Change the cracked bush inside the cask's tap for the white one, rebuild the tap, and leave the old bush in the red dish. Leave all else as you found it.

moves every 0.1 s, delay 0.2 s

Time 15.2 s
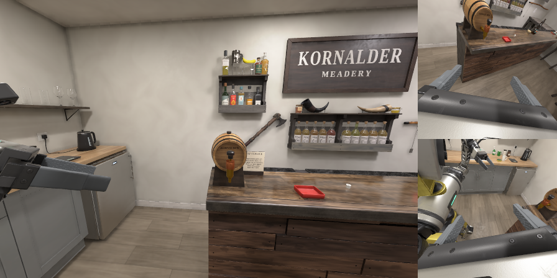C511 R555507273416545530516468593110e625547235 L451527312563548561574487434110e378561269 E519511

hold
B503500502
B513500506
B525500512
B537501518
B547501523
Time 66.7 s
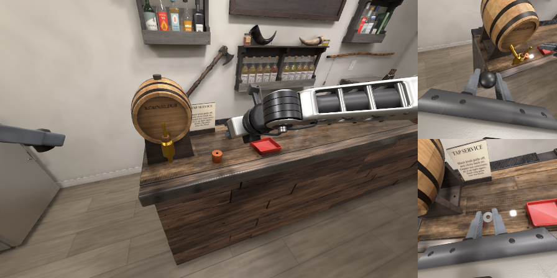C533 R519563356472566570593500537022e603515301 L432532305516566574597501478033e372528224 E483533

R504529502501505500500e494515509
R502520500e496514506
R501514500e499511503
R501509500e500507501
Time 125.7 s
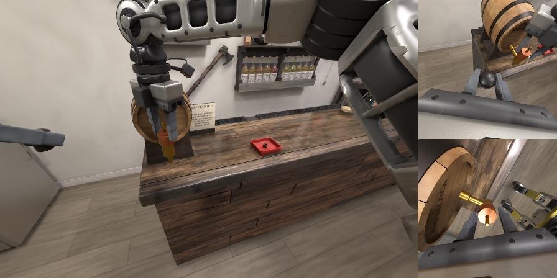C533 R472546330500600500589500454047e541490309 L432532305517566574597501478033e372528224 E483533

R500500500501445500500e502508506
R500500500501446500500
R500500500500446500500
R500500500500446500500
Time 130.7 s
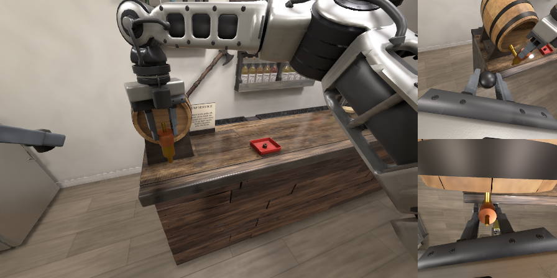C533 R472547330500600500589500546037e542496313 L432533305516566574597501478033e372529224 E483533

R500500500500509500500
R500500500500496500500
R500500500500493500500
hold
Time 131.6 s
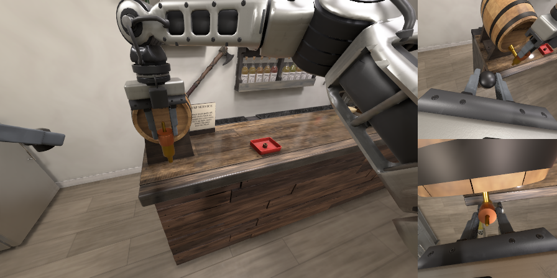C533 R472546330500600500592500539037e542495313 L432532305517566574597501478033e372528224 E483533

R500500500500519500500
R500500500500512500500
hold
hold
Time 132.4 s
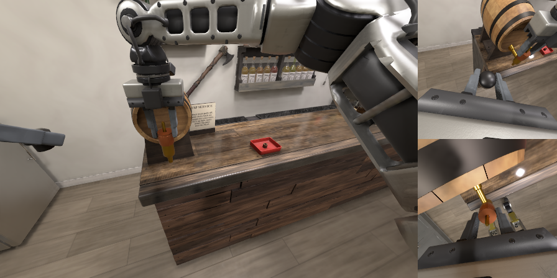C533 R472546330500600500600500507037e542493311 L432532305517566574597501478033e372528224 E483533

R500500500500513500500
R500500500500510500500
R500500500500505500500
hold
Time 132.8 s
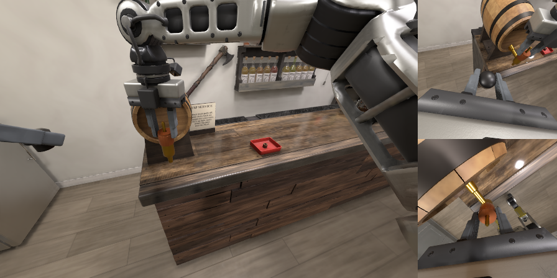C533 R472546330500600500599500486036e542492311 L432532305517566574597501478033e372528224 E483533

hold
R500500500500502500520
hold
hold
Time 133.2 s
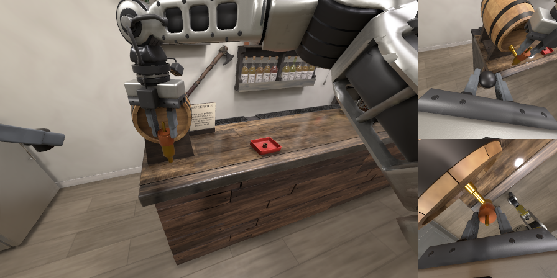C533 R472546330500600500599500483036e542492311 L432532305516566574597501478033e372528224 E483533

hold
R500496500
R500488500
R500478500
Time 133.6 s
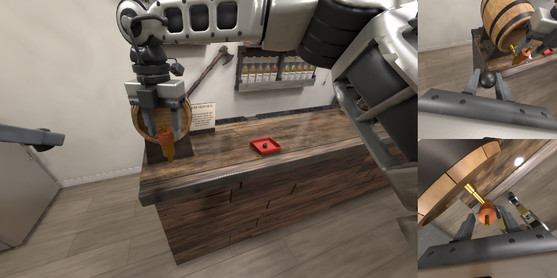C533 R472546330500600500598500482056e542492310 L432532305516566574597501478033e372528224 E483533

R501468500
R509469501504498500500 L504500503
R522481505510494500500 L510499507
R531491508513492501500 L520498514
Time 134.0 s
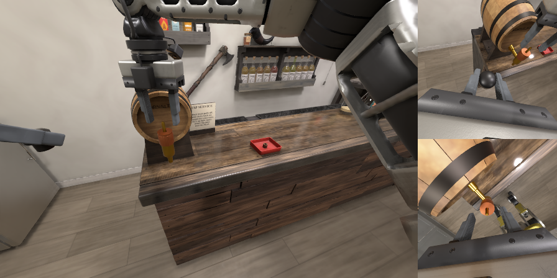C533 R474534330500600503599500483056e542488308 L432532305517566574597501478033e372528225 E483533

R534495509514492501500 L530498522
R534496509515492501500e542491490 L537497528
R534497509515492501500 L540497530
R534497507515492501500 L541497530
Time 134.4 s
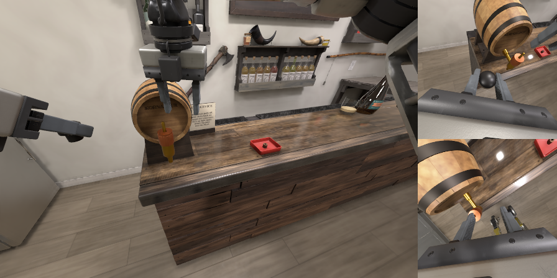C533 R488531334497597524600504496056e559484304 L444532314517566573597501478033e377525243 E483533

R534497507515492500500 L542498530
R534496507515491500500 L540500528e530489539
R534496506514491501500 L536503524e528491531
R534496505514492501500 L529505517
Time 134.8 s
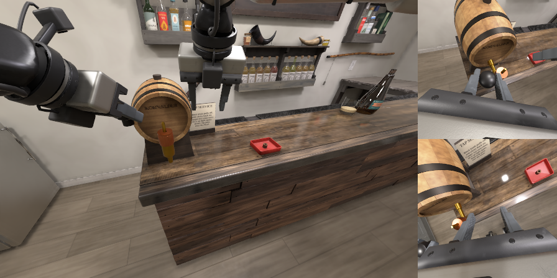C533 R503530337491589545599505510056e578485300 L462531327516566573597501478033e390520264 E483533

R533496505515492500500 L519505511
R531496504514493500500 L511503507
R528496503512494500500 L507502504
R522497503509495500500e527518487 L504501502
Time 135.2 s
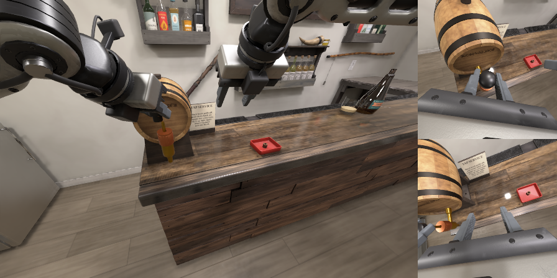C533 R516528339484579560598503522056e593491295 L471533333516566574598501478033e396519271 E483533

R514499502506496500500
R508499501504498500500
R505499501502499500500
R503499501
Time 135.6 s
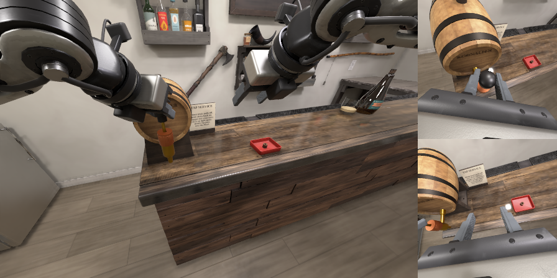C533 R524527340479570568596500529056e605499290 L473533334516566574597501478033e398519273 E483533

R501500500501500500500
hold
hold
hold
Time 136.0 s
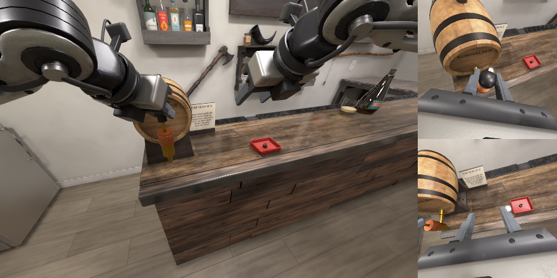C533 R525527340479569569596500530056e607501289 L473533334516566574597501478033e398519273 E483533

L500501500
L500503500
L500505500
L500506500
L500506500
L500506500
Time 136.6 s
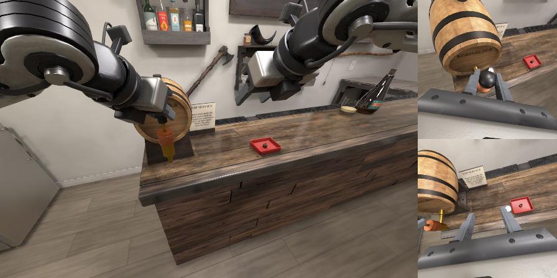C533 R525527340479569569596500530056e607501289 L473534334516565574597501478033e398520273 E483533

L500505500
L500505500
L500504500
hold
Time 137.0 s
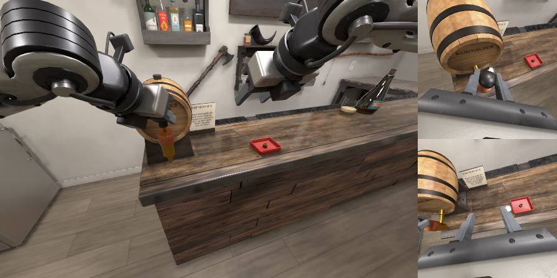C533 R525527340479569569596500529056e607501289 L473537334516566574597501478033e397521273 E483533

hold
L500505500
L500507500
L500510500
L500512501
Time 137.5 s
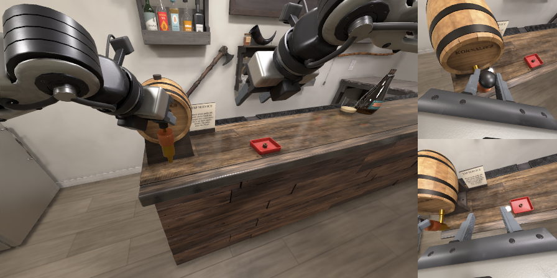C533 R525527340479569569596500530056e607501289 L473537334517565574597501478033e397522273 E483533

L500513501498500500500
L500512501
L500508501
L500504501
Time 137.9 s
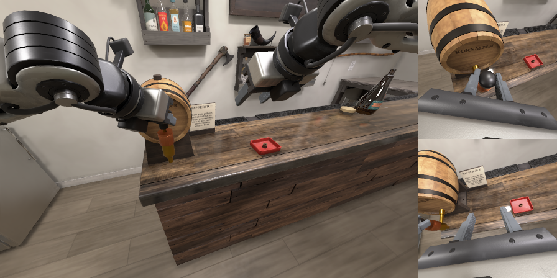C533 R525527340479569569596500530056e607501290 L473538334517564575597501478033e397522273 E483533

L500500501
L500497501
hold
hold
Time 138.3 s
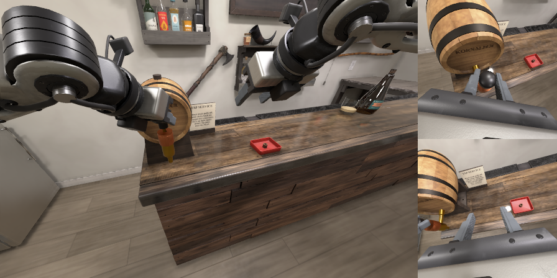C533 R525527340479569569596500529056e607501289 L473537334517565574597500478033e397522273 E483533

hold
L500499499
L500500499500500500526
L500501500
hold
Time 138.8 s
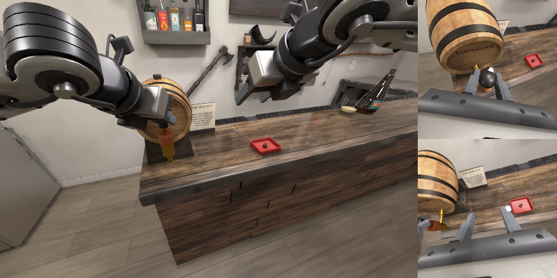C533 R525527340479569569596500529056e607501289 L473537334517565574597500478033e397522273 E483533

hold
L500500499
L499496494
L497490488
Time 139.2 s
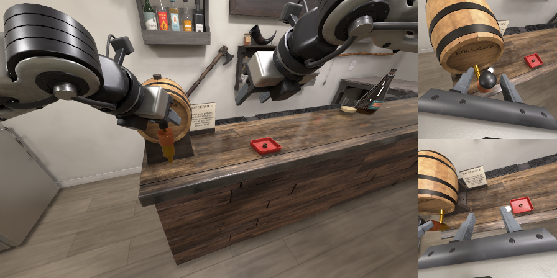C533 R525527340479569569596500530056e607501289 L473537334517566574597500478059e397522273 E483533

L494482480
L491476473
L487473470
L483472469
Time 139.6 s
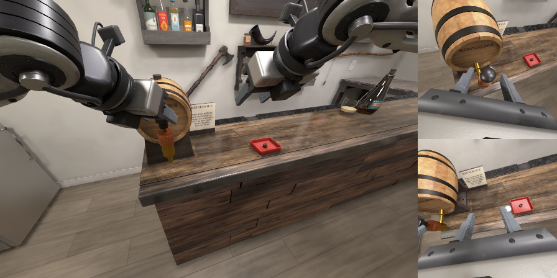C533 R525527340479569569596500530056e607501289 L471533329517566574597500478059e396519271 E483533

L482475473
L484480478
L489486485
L493491491
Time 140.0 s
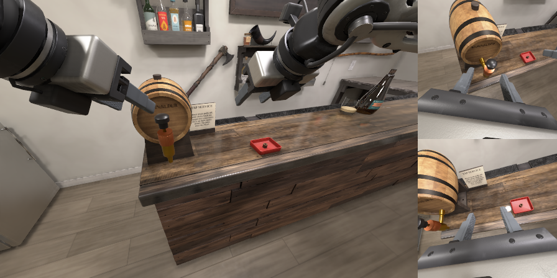C533 R525527340479569569596500530056e607501289 L465521316517565574597500478059e390514263 E483533

L496495495
L497496497
hold
hold
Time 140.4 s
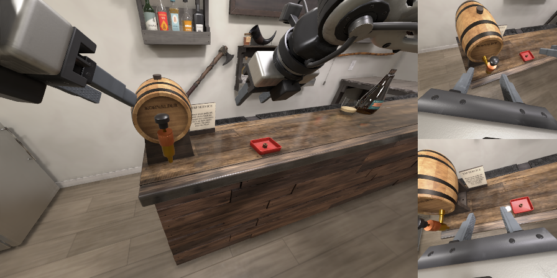C533 R525527340479569569596500530056e607501289 L461517311517566574597500478059e388512259 E483533

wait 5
L500500499
hold
hold
hold
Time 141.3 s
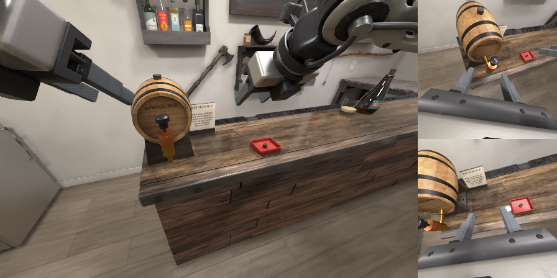C533 R525527340479569569596500530056e607501289 L461516310517566573597500478059e388512259 E483533

hold
hold
hold
hold
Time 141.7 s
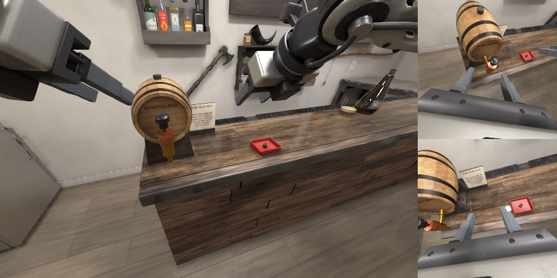C533 R525527340479569569596500530056e607501289 L461516310517566574597500478059e388512259 E483533

hold
hold
hold
hold
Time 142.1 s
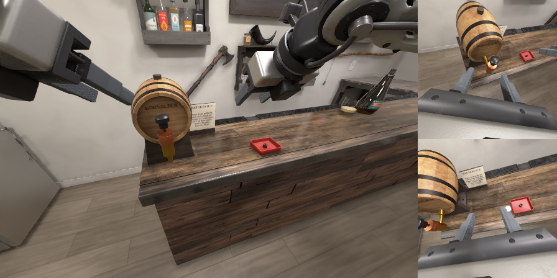C533 R525527340479569569596500530056e607501289 L461516310517566574597500478059e388512259 E483533

done
